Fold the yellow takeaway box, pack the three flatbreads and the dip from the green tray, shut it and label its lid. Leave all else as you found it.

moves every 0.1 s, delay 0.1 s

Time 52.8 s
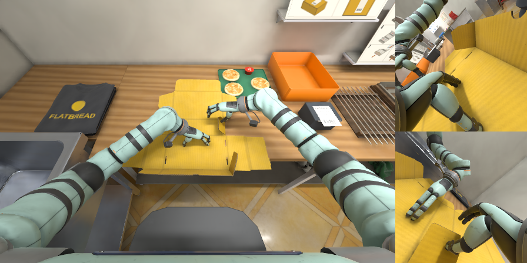C556 R520629356461592507410460516052t513507604i518572605m504572606e591596287 L499648334504600501400504492081t513512602i518411604m504410605e425605281 E500552

R520476479500504501500t500484499i500513500m500516500 Lt498492502m499506501
R533485470500506501500t500486499i500511500m500514500
R542494463500507501500i500508499 Lt498491502
R547499460499508501500
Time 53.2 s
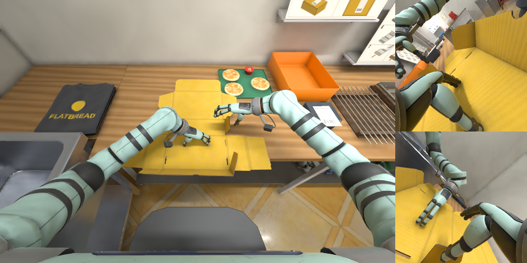C556 R533622344461591511412459524080t513490603i518587605m503589606e607595274 L499648334504600501400504492081t513513602i518411604m503411605e425605281 E500552

R548501459499509501500
R547503458500510501500
R542509455500510502500
R535515453500510502500 Lt499490502m500505502
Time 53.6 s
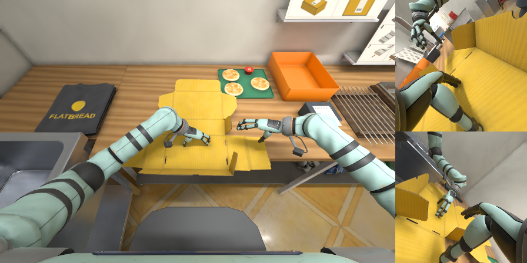C556 R553624326461591518417457537080t513489603i518589604m503590606e622592247 L499648334504600501400504492081t512513602i518411604m503411605e424605281 E500552

R528522451500510502500
R522529448500511502500
R518533448500511502500
R517534449501511502500
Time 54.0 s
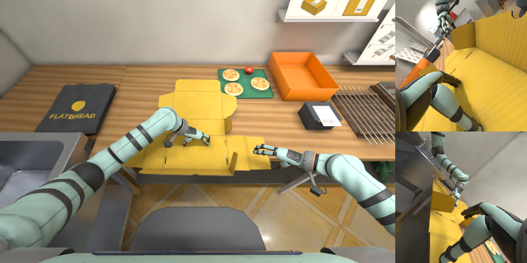C556 R564636304462589525426455549080t513489603i518589604m503590606e622593217 L498648334504600501400504492081t512513602i518411604m503410605e424605281 E500552

R515536458502510503500
R512540470503508504500
R508545484504504505500
R505549497505501507500
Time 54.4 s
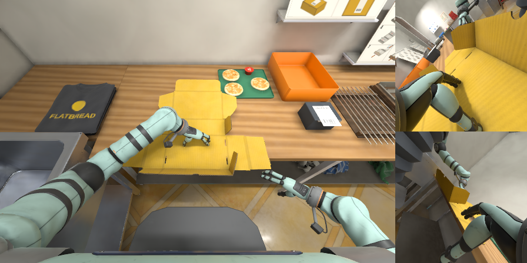C556 R570653290459585534435447555080t513489603i518589604m503590606e606601199 L499648334504600501400504492081t512512602i518411604m503410605e425605282 E500552

R502537503504500506500
R500516503502501502500 Lt501491502m501506502
hold
R500499501499500499500
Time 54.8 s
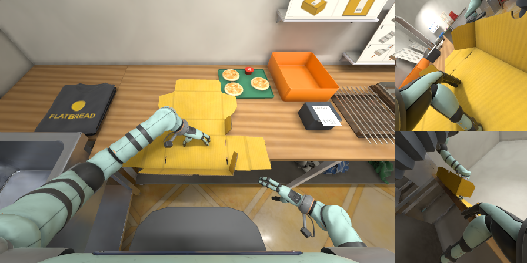C556 R570663291455581538439441552080t513489603i518589604m503590606e599608201 L499648334504600501400504492081t512512602i518411604m503410605e425605281 E500552

hold
hold
hold
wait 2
Lm501506501
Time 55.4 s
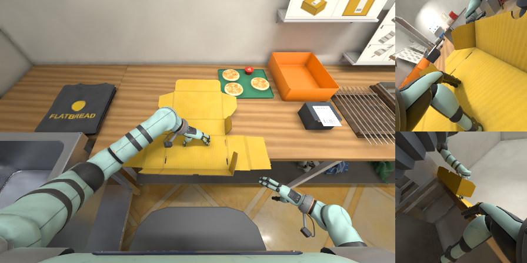C556 R570663291455581538438442553080t513489603i518589604m503590606e600607201 L498648334504600501400504492081t512512602i518411604m503410605e424605281 E500552

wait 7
Lt501490502
hold
R499501507500500501500
R499505518501500502500
R500506526502500502500
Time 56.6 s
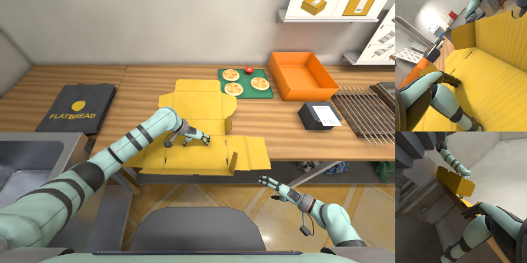C556 R570664294454580538439440552080t513489603i518589604m503590606e599609205 L498648334504600501400504492081t512512602i518411604m503410605e425605281 E500552

R500502528
R500496524501500501500
R500490518501500501500
R499483512502500501500m500500499
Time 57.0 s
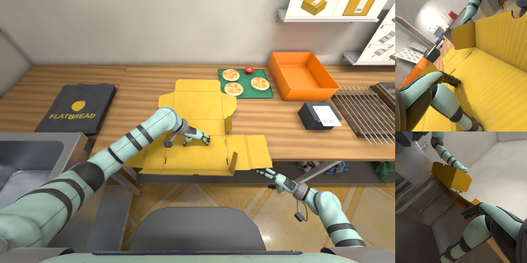C556 R570663304452578540440438551080t513489603i518589604m504590606e600612213 L498648334504600501400504492081t513512602i518411604m504410605e425605281 E500552

R498476507503500503500
R496471506503500504500
R493468506504500505500e505495495
R490466508505500506500e504496497 Lm501506502
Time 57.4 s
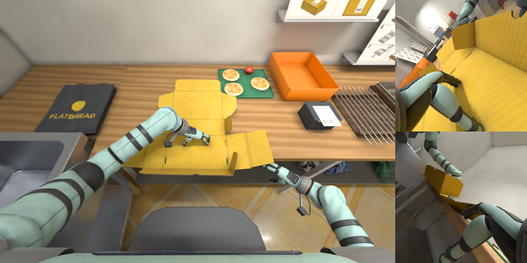C556 R568651307448574544444432547080t513489603i518589604m504589605e602610211 L498648334504600501400504492081t513512602i518411604m504410605e425605281 E500552

R485465510504500505500m499502500
R481465512504498504500
R476465514503494504500
R472467515502490504500i500502499
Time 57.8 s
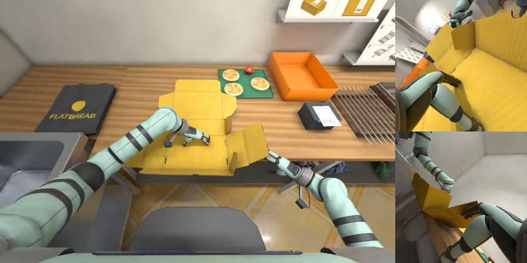C556 R560636312442568545447426541080t513489603i518587605m503590605e604609214 L498648334504600501400504492081t513512602i518411604m504410605e425605281 E500552

R469472515502488504500m501499500
R470478514502488503500i500503499
R473483512501490501500i500504499
R483487509499493499500
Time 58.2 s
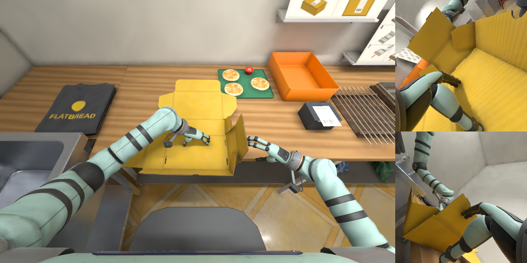C556 R547626316432564536443423530080t513489603i517589604m504590605e607610226 L498648334504600501400504492081t513512602i518411604m504410605e425605281 E500552

R500490506498496496500i501502499 Lm500507502
R519493502496500493500
R536495499494503489500e531471498
R545495498492502485500 Lt500490502
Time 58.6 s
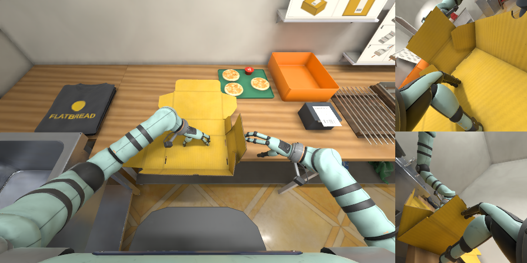C556 R554623317439573531435432534080t513489603i518587605m504590605e616602229 L499648334504600501400504492081t513512602i518411604m504410605e425605281 E500552

R547493500490500482500
R543488502489498480500
R537481505489495478500i500503499 Lm500507501
R527481506491495481500i500502499
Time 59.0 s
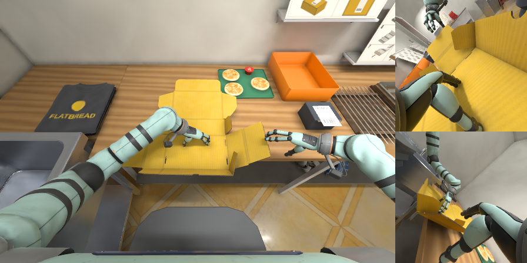C556 R574618317464592517417460540080t513489603i518588605m504589605e630580235 L498648334504600501400504492081t513512602i518411604m503410605e424605281 E500552

R513489504495498490500
R503497502498499497500 Lt500490502
hold
R499499501
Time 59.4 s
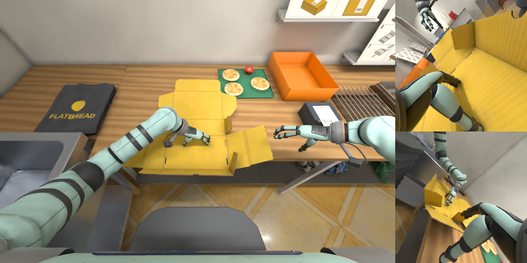C556 R578616318472595512413469539080t513489603i518586605m504589605e633573238 L498648334504600501400504492081t513512602i518411604m503410605e424605281 E500552

hold
hold
hold
hold
hold
Lm501507502
hold
hold
hold
hold
Lm500507502
hold
hold
Lt499489502
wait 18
Lt500489503m501508502
hold
hold
Lt500488503
hold
Lm500506502
